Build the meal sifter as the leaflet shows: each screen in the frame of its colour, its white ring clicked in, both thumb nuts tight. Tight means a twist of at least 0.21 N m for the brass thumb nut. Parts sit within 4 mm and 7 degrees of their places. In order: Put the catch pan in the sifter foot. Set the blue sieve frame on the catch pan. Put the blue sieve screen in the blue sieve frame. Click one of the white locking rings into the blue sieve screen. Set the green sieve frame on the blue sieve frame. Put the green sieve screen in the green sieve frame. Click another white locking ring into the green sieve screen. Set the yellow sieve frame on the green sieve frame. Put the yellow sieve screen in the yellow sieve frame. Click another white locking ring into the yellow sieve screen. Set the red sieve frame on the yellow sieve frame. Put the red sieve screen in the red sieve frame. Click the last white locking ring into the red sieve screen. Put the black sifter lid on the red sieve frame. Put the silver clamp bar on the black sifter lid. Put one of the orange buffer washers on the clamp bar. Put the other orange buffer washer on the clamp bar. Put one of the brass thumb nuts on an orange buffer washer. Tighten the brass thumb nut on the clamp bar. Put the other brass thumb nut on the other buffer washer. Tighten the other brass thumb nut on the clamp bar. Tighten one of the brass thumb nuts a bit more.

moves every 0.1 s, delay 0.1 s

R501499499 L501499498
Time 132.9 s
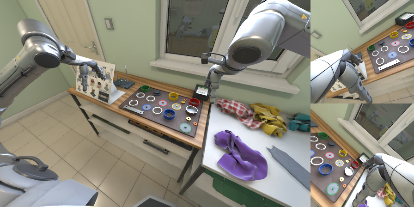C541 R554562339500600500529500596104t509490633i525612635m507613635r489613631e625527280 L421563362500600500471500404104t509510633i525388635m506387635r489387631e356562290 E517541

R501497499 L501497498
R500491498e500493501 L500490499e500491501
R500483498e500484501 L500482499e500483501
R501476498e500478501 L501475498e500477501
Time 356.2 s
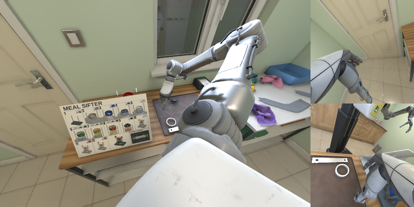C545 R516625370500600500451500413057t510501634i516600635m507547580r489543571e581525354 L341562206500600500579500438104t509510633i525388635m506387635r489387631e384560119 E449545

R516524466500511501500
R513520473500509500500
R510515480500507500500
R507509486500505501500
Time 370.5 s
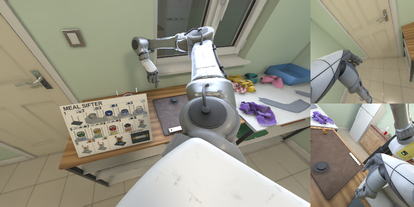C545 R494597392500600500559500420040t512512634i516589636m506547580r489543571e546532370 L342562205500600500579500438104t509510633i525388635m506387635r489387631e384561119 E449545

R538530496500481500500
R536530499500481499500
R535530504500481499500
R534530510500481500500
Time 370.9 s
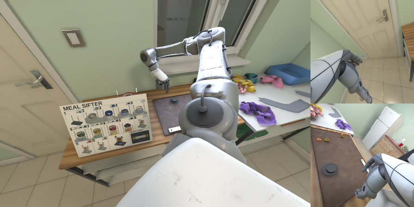C545 R510611392500600500580500440040t512512634i516590636m506547580r489543571e556532368 L342562206500600500579500438104t509510633i525388635m506387635r489387631e384561119 E449545

R532530514500481500500
R531530518501481500500
R530530521501481500500
R528528522501482500500
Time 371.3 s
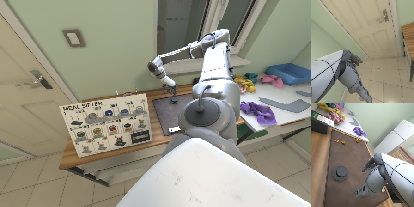C545 R523624397500600499594500465040t512512634i516590636m506547580r489543571e561534366 L341562206500600500579500438104t509510633i525388635m506387635r489387631e384561119 E449545

R524524520501484500500
R520519516501487500500
R515514511501491500500
R510509507501494500500
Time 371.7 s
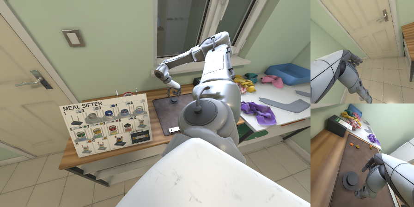C545 R534635406500600499599500488040t512512634i516590636m506547580r489543571e563536366 L341562206500600500579500438104t509510633i525388635m506387635r489387631e384561119 E449545

R505505503501497500500
R502501501
hold
hold
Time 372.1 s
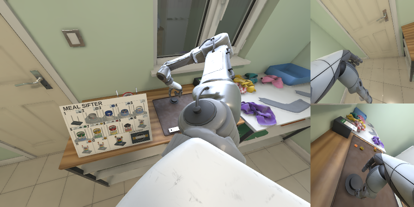C545 R537638408500600500600500493040t512512634i516590636m506547580r489543571e563537366 L341562206500600500579500438104t509510633i525388635m506387635r489387631e384560119 E449545

R500499499500499500500
hold
hold
R501509498
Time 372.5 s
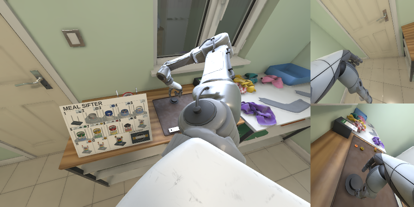C545 R537638408500600500600500494040t512512634i516590636m506547580r489543571e563537366 L341562206500600500579500438104t509510633i525388635m506387635r489387631e384560119 E449545

R501518497
R501519498
R501514499
R500509499
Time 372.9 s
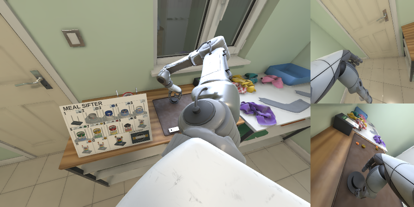C545 R537645408500600499600500494040t512512634i516590636m506547580r489543571e562540367 L341562206500600500579500438104t509510633i525388635m506387635r489387631e384560119 E449545

R500505499
R501502499
hold
hold
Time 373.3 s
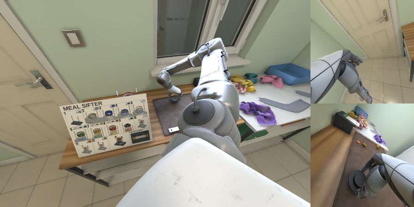C545 R537647408500600500600500494040t512512634i516590636m506547580r489543571e561542367 L341562206500600500579500438104t509510633i525388635m506387635r489387631e384560119 E449545

Rt500501500i500498500
Rt501504500i500495500
hold
Ri500495500
Ri500495500
Rt500501500i500495500
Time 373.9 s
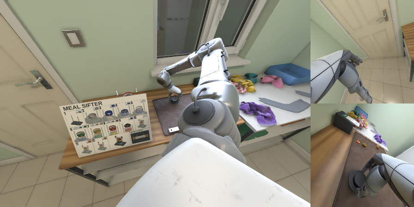C545 R537647408500600500600500494034t513515634i516585636m506547580r489543571e561542367 L341562206500600500579500438104t509510633i525388635m506387635r489387631e384560119 E449545

Rt501502500i500495500
Rt501503500i500495500
Rt501504500i500495500
R500499499t501504500i499500500
Rt500503500i500495499
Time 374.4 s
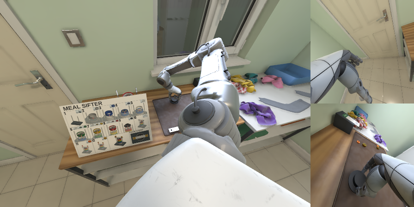C545 R537647408500600500600500494029t513518634i516580636m506547580r489543571e561542367 L341562206500600500579500438104t509510633i525388635m506387635r489387631e384561119 E449545

Rt500508499i501490498m501500498r500501497
Rt501513498i502484497m501500496r500500497
Rt501514498r500500497
Rt501515498i502484497m500500497r500500497
R500495499t501515498i501485497m500500497r500500497
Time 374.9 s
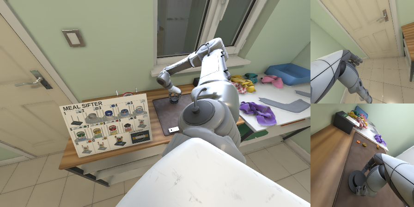C545 R537647408500600500600500494027t513519634i517578635m507547576r489543568e561542367 L341562206500600500579500438104t509510633i525388635m506387635r489387631e384560119 E449545

R500491499t501515498m500500497r500500497
R501484499t501516498m500500497r500501497
R501478499t501516498m500500497r500501497
R500478499t501516497m500500497r500501497
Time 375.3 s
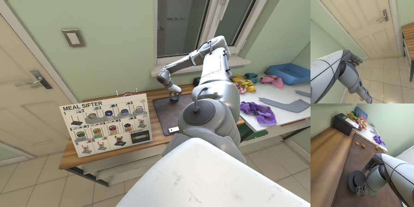C545 R537643408500600500600500494027t513519634i516577636m507547572r489544564e562540367 L341562206500600500579500438104t509510633i525388635m506387635r489387631e384560119 E449545

R500481499t501515497m500500497r500501497
R501489499t501515497m500501497
R501494500t500515498r500501498
Rt500515498m500501499r500501499
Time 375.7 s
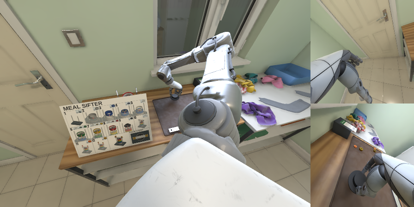C545 R537636408500600500600500494028t513519634i516577636m507547569r489545561e564536365 L341562206500600500579500438104t509510633i525388635m506387635r489387631e384560119 E449545

Rt500515498m500501499
Rt500515498
Rt500515497
Rt500515497
Rt500515497
R500499499t500515498
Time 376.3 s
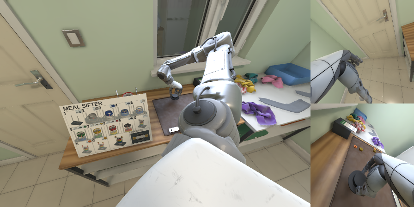C545 R537636408500600500600500494028t513519634i516577636m507549567r489546560e564536365 L341562206500600500579500438104t509510633i525388635m506387635r489387631e384560119 E449545

R499499498t500515498
Rt500515498
Rt500515498
Rt500515498
Rt500515498
R497495494500503500500t499515497
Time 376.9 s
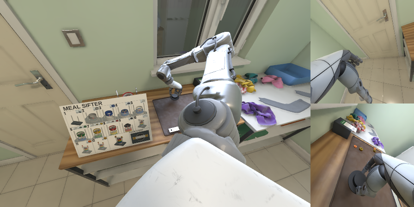C545 R536636408500600500600500494028t513519634i516577636m507549567r489546560e564536365 L341562206500600500579500438104t509510633i525388635m506387635r489387631e384560119 E449545

R489488485500507500500t499515497
R481479475500511500500t499515497
R474473466500515500500t499515498
R471470461500518500500t499515498
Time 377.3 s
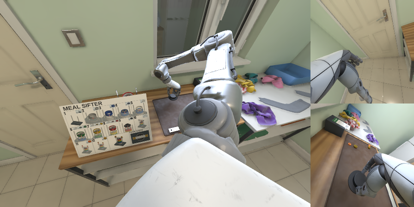C545 R531630400500600500598500482028t513519634i516577636m507549567r489546560e564535365 L341562206500600500579500438104t509510633i525388635m506387635r489387631e384560119 E449545

R469469460500518500500t499515498
R468469463499518500500t499515497e490493503
R465468467499519500500t499515497
R461467475498520500500t499515497
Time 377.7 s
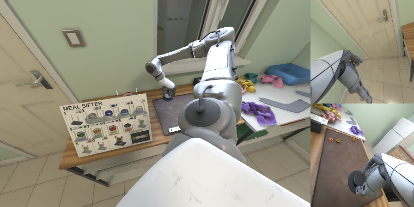C545 R517617385500600501590501457028t513519634i516577636m507549567r489546560e563532365 L341562206500600500579500438104t509510633i525388635m506387635r489387631e384560119 E449545

R458467485498520500500t499515498
R456467498499520500500t499515498
R455468508499520501500t499515498
R454469514499519501500t499515497
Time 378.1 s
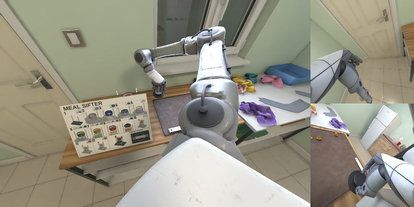C545 R499603380501600500574500433028t513519634i516577636m507549567r489546560e555532368 L341562206500600500579500438104t509510633i525388635m506387635r489387631e384560119 E449545

R454470517500518500500t498515497
R451472516501518500500t498515497
R449475512501519501500t498515498i502485497e454495506
R447481506500518501500t498515498e454495503
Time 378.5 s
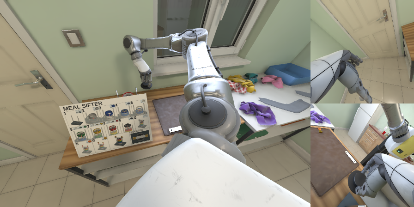C545 R479592387501600499554499416028t513519634i516577636m507549567r489546560e539533372 L342562206500600500579500438104t509510633i525388635m506387635r489387631e384561119 E449545

R445488500501517501500t498515498e454501502
R447502494501515500500t498516497
R451518490501513500500t498516497
R463531491501510501500t498516497
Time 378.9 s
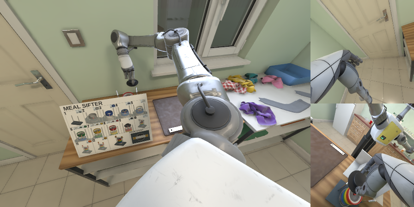C545 R457589386501600499532499405028t513519634i516577636m507549567r489546560e521533373 L342562205500600500579500438104t509510633i525388635m506387635r489387631e384561119 E449545

R479537494t498515497
R492536497500503501500t498515497
R499529499t498515497
R500519499t498515497
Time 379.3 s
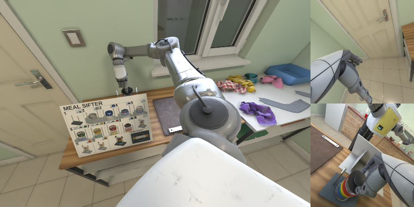C545 R448604384501600499525499403028t513519634i516577636m507549567r489546560e513542373 L342562205500600500579500438104t509510633i525388635m506387635r489387631e384561119 E449545

R501510499t498515497
R501503499t498515498
Rt498515498
Rt498515498
Rt498516497
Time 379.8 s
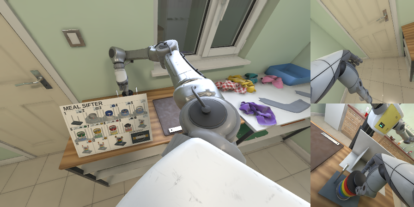C545 R448608384500600499525499403028t513518634i516577636m507549567r489546560e513544373 L342562205500600500579500438104t509510633i525388635m506387635r489387631e384561119 E449545

Rt497516497
Rt497516497
Rt497515497
Rt497515497
Rt497515497
Rt497516497
Rt497516497
Rt497515497
R501502499t497515497
R501504499t497515497
R501504499t497516498
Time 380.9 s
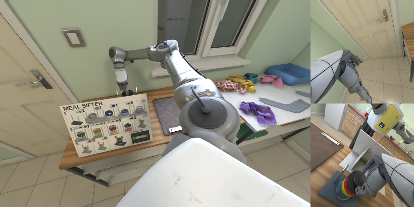C545 R448609384500600499525499403028t513519634i516577636m507549567r489546560e512545373 L342562205500600500579500438104t509510633i525388635m506387635r489387631e384561119 E449545

R501503499t497515498
R501504499t497515498
R501504499t497516497
R501504499t497516497
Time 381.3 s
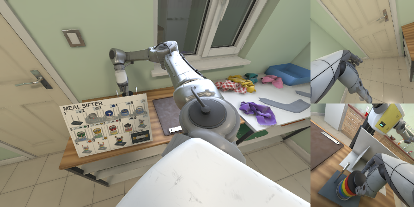C545 R448611384500600499525499403028t513518634i516577636m507549567r489546560e512546373 L342562205500600500579500438104t509510633i525388635m506387635r489387631e384561119 E449545

R501503499t497516497
R501502499t497516497
Rt497515497
Rt497515497
R501500500t496515497
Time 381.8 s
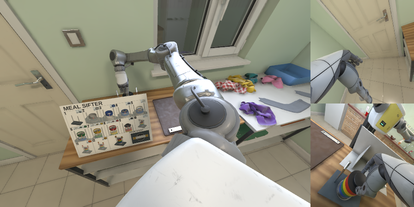C545 R448612384500600499525499403028t513519634i516577636m507549567r489546560e512546373 L342562205500600500579500438104t509510633i525388635m506387635r489387631e384561119 E449545

Rt497513498i502488497
Rt499505499i501495499
Rt500499500i500501500
hold
Rt500499500
Rt500499500i500501500
Rt500497500i500502500
Rt499494500i500508500m500499503r500499503
Rt499496500i500510500m500499506r500499506
Rt500499500i500510499m500500507r500499506
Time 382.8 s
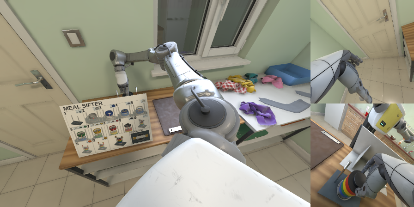C545 R448612384500600499525499403034t513514634i516581636m507548568r489546561e512546373 L342562205500600500579500438104t509510633i525388635m506387635r489387631e384561119 E449545

Rt500502500i500504499m500500507r500499506
R501496499t500503500i500499500m500500506r500499505
R501493499m500499505r500499504
R501484499i500497500
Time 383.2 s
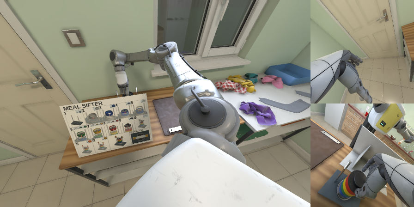C545 R448612384500600499525499403039t513514634i516589635m507548577r489544569e512546373 L342562205500600500579500438104t509510633i525388635m506387635r489387631e384561119 E449545

R501476500
R501471500i500499500r500500501
R501470499
R501474499
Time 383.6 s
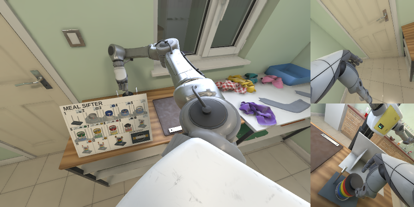C545 R448603384500600500525500403036t513515634i516586635m507547580r489544571e513542373 L342562205500600500579500438104t509510633i525388635m506387635r489387631e384561119 E449545

R501481500
R501489500
R502494500
hold
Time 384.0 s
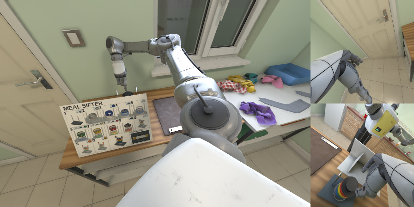C545 R448595384500600499525499403036t513515634i516587635m507547580r489544571e513539373 L342562205500600500579500438104t509510633i525388635m506387635r489387631e384561119 E449545

R501499499
hold
hold
hold
Rt500498501i500503501
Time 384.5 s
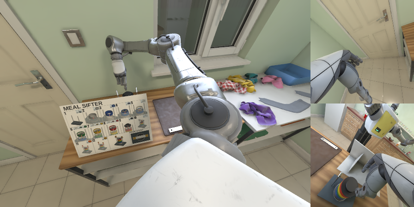C545 R448595384500600499525499403036t513515634i516587635m507547580r489544571e513538373 L342562205500600500579500438104t509510633i525388635m506387635r489387631e384561119 E449545

Rt498490501i499511501
Rt497482500i500519500
Rt496479499i500520499
Rt498484498i501515498
hold
